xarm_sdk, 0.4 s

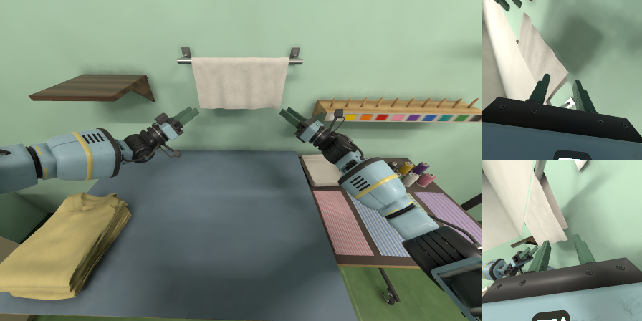R 714 -161 275, 64 71 30, 77 -59 -25, 45. L 717 172 276, 65 -71 28, 76 59 -26, 45. Base. Head 0 43. Camera 189 0 534, 73 0 -68, 0 -100 0
right.set_servo_cartesian([713.5, -160.9, 275.1, -39.4, -66.9, -90.4])
right.set_gripper_position(347)
left.set_servo_cartesian([716.6, 172.1, 276.1, -43.2, 67.3, -92.9])
left.set_gripper_position(349)
base.move(0.0, 0.0, 0.0)
head.move(0.1, 43.0)

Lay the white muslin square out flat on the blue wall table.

right.set_servo_cartesian([729.1, -137.7, 281.1, -39.5, -67.0, -90.4])
right.set_gripper_position(324)
left.set_servo_cartesian([734.1, 150.0, 283.0, -43.1, 67.3, -92.3])
left.set_gripper_position(325)
base.move(0.1, 0.0, 0.0)
